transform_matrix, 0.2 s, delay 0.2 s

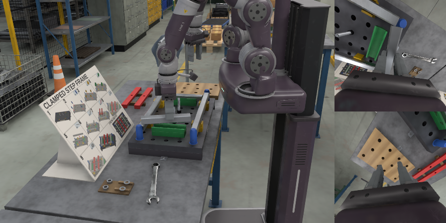R 232 -384 180, 0 -1 -100, 75 67 0, 41. L 349 179 133, -1 0 -100, -5 100 0, 24. Base. Camera 316 1304 643, 3 -91 -40, -100 -2 -3
right matrix: -0.666 0.746 -0.001 0.232 0.746 0.666 -0.005 -0.384 -0.003 -0.004 -1.000 0.180; gripper: 0.041
left matrix: -0.999 -0.054 -0.008 0.349 -0.054 0.999 0.004 0.179 0.007 0.004 -1.000 0.133; gripper: 0.024
base: 0.000 0.000 0.000

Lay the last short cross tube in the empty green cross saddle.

left matrix: -0.985 0.170 -0.001 0.344 0.170 0.985 -0.002 0.130 0.000 -0.003 -1.000 0.130; gripper: 0.015
